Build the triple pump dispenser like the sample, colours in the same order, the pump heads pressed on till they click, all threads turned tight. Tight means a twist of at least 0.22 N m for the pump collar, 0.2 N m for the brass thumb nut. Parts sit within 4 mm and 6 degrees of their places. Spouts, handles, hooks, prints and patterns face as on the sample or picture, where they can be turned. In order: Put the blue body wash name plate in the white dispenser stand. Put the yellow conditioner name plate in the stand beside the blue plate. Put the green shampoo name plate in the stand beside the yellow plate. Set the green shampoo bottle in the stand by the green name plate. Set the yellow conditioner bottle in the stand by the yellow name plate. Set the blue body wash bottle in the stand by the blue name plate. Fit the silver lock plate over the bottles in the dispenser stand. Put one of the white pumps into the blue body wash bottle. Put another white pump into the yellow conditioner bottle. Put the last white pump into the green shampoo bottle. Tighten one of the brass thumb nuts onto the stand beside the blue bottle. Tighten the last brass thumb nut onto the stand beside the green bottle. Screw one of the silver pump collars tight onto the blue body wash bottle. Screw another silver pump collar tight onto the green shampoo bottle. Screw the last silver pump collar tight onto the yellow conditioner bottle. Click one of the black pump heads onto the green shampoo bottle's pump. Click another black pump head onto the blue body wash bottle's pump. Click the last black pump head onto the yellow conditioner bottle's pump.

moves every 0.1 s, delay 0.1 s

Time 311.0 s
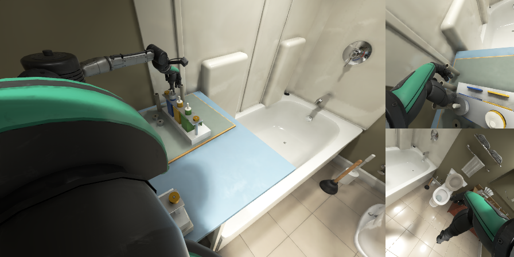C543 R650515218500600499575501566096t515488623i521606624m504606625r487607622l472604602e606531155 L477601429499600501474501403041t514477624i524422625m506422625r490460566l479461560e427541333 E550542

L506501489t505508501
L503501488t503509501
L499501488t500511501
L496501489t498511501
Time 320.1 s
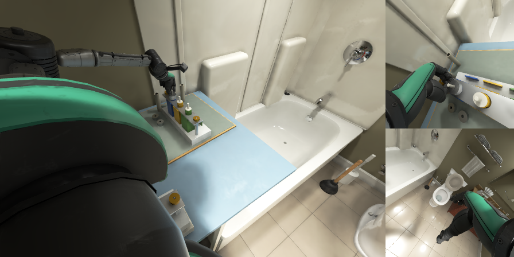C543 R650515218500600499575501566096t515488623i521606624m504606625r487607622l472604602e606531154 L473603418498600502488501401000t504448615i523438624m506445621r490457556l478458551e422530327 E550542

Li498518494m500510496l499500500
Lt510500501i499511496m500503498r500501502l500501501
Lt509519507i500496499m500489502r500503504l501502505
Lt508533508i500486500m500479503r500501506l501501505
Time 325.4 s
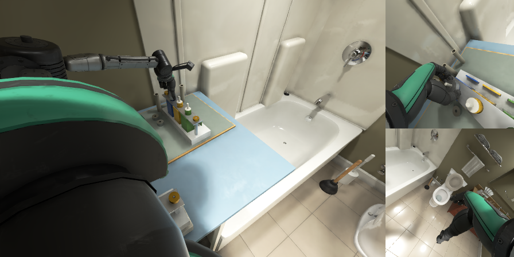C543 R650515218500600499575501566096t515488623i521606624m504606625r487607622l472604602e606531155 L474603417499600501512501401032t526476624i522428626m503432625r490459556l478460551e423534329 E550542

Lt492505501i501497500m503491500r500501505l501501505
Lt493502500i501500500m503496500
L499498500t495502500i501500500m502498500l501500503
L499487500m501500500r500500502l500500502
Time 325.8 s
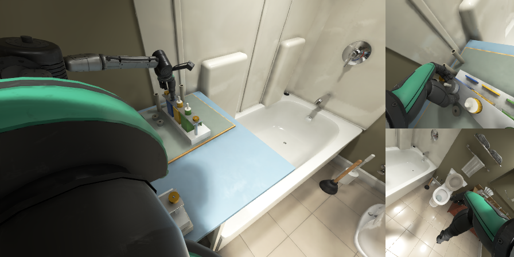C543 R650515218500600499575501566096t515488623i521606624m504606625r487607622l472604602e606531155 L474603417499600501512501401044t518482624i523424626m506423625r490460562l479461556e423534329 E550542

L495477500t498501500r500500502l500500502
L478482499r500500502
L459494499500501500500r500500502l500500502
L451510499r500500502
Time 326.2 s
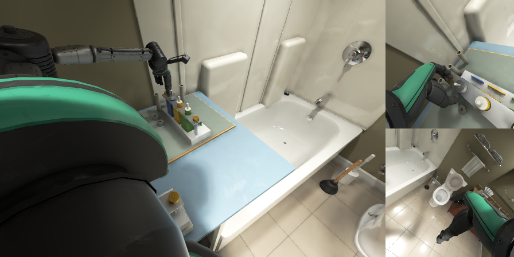C543 R650515218500600499575501566096t515488623i521606624m504606625r487607622l472604602e605531155 L470596417499600501512501401046t515484624i524423626m507423625r490460564l479461558e420529327 E550542

L454523499500501500500
L465537499r500500501
L477546499500501500500
L487550499
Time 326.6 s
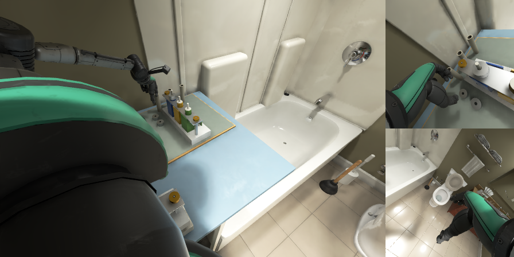C543 R650515218500600500575501566096t515488623i521606624m504606625r487607622l472604602e606531155 L450608416499600501510501401046t515484624i524423626m507423625r490460566l478461560e418523323 E550542

L494548500500501500500
L497539500
L499526500
L500512499
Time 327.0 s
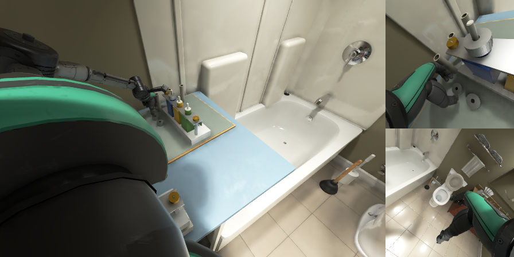C543 R650515218500600499575501566096t515488623i521606624m504606625r487607622l472604602e606531155 L447626416500600500509501400046t515484624i524423626m507423625r490460566l478461560e420531327 E550542

L500504499
hold
hold
L500506500
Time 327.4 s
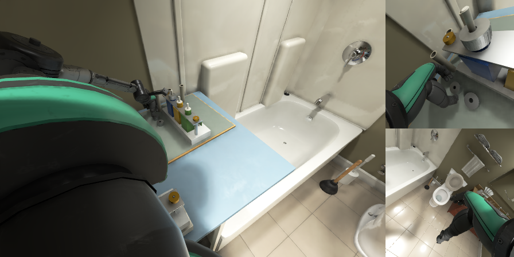C543 R650515218500600499575501566096t515488623i521606624m504606625r487607622l472604602e606531155 L447629416500600501509501400046t515484624i524423626m507423625r490460566l478461560e421533328 E550542

L500513501500501501500
L500515500
L500511500
L500506500
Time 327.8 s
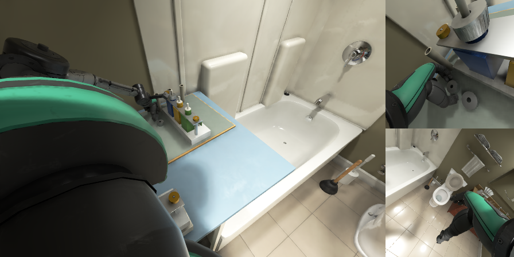C543 R650515218500600499575501566096t515488623i521606624m504606625r487607622l472604602e606531155 L447634416499600501508501400046t515484624i524423626m507423625r490460566l478461560e422535329 E550542

hold
hold
Lt500497500i500503500m500503500
Lt500495500i500505500m500505500
Lt500495500i500506500m500505500
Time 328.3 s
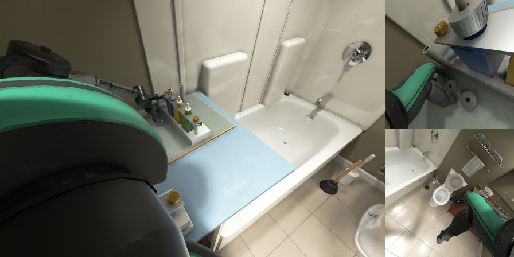C543 R650515218500600499575501566096t515488623i521606624m504606625r487607622l472604602e606531155 L447635416499600501508501400043t515482624i524425626m507425625r490460566l478461560e422536329 E550542

Lt500496500i500506500m500505500
Lt500496500i500506500m500505500
Lt500496500i500506500m500505500
Lt500501500i500501500m500505500
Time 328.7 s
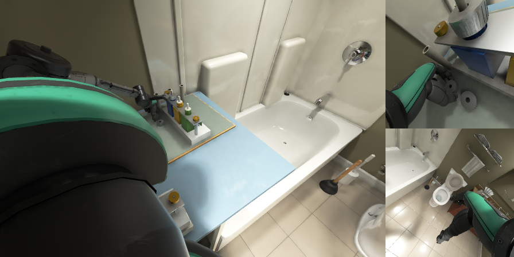C543 R650515218500600499575501566096t515488623i521606624m504606625r487607622l472604602e606531155 L447635416499600501508501400032t515478625i524432626m506431625r490460566l478461560e422536329 E550542

Lt500497499i500502499m500501499
Lt501490498i499504499m500502499r500500498l501500498
Lt501487498i499505499m500503499r500500497
Lt501489498i499506499m500504499r500500497l501499497
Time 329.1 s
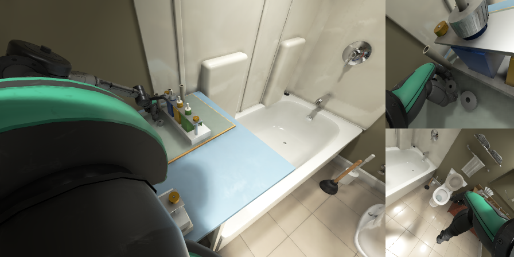C543 R650515218500600499575501566096t515488623i521606624m504606625r487607622l472604602e606531155 L447635416499600501508501400030t515477624i524433626m507432625r490460565l479461559e422536329 E550542

Li499507498m500505498r500500497
Lr500500497l501500497
Lt500490498i499507498r500500497l500500498
Lt500489498r500500497l500500498
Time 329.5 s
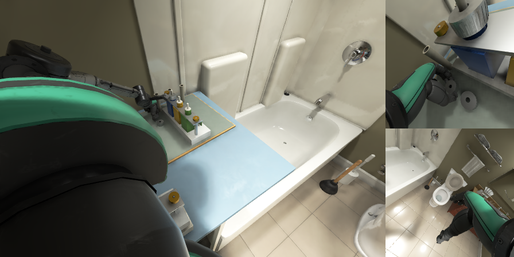C543 R650515218500600499575501566096t515488623i521606624m504606625r487607622l472604602e606531155 L447635416499600501508501400029t515477624i524433625m507433625r490460561l479461555e422536329 E550542

L500498500t501488498r500499497l500500498
L500489500m499505499l500499498
L500478500r499499498l500499498
L501466500t502487497i499507498
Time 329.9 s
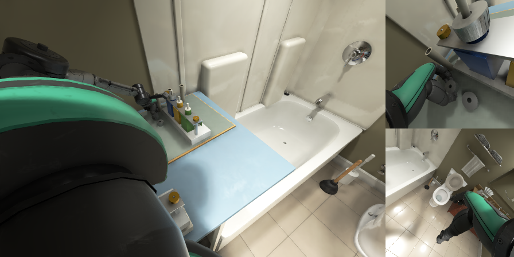C543 R650515218500600499575501566096t515488623i521606624m504606625r487607622l472604602e606531155 L447631416499600501508501400029t515477624i524433625m506433625r490459558l479460553e422535328 E550542

L500456500r500499499l500499499
L500450500m500506498l500499499
L500448499t501486496i499508498r500499499
L500447500r499499499
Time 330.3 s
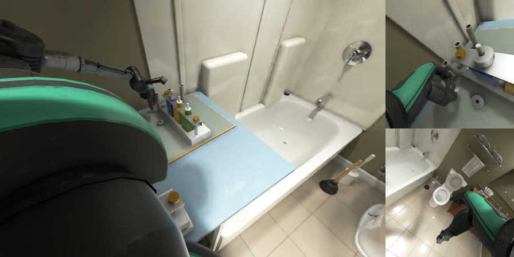C543 R650515218500600499575501566096t515488623i521606624m504606625r487607622l472604602e606531155 L447612416499600501508501400029t515476624i524433625m506433625r490458557l478458551e418525324 E550542

L501447500t501486497
L504448498500498500500
L507448496500496499500
L514451492499493499500
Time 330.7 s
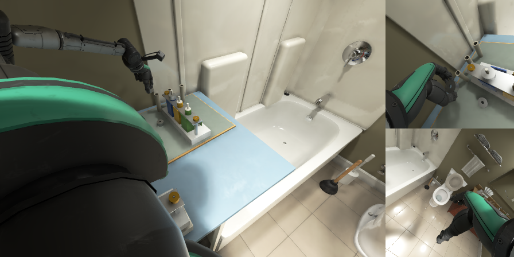C543 R650515218500600499575501566096t515488623i521606624m504606625r487607622l472604602e606531155 L449589415499600502510502401028t515476624i524433625m506433625r489457556l478458551e416516318 E550542

L521456487499490500500
L529468482500486500500
L535481479500484500500
L537493478500482500500
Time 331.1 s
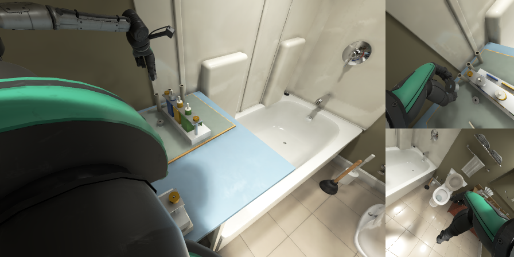C543 R650515218500600499575501566096t515488623i521606624m504606625r487607622l472604602e606531155 L459573409499600501527502404028t515476624i524433625m506433625r489457556l478458551e416511316 E550542

L538502478500482499500
L538508478500482499500
L536510479500483500500
L529510483500486500500
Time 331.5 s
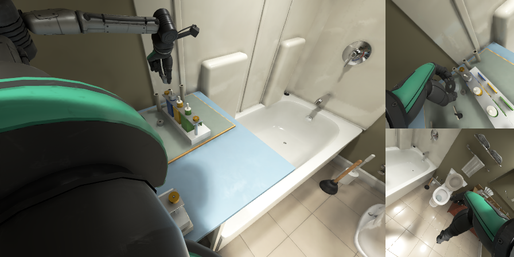C543 R650515218500600499575501566096t515488623i521606624m504606625r487607622l472604602e606531155 L476574399500600502552502415028t515476624i524433625m506433625r489457556l478458551e421515323 E550542

L522509487499489500500e511530518
L517508489499491500500e512520514
L515508489500491500500e515499510
L520514488500490499500e524472508
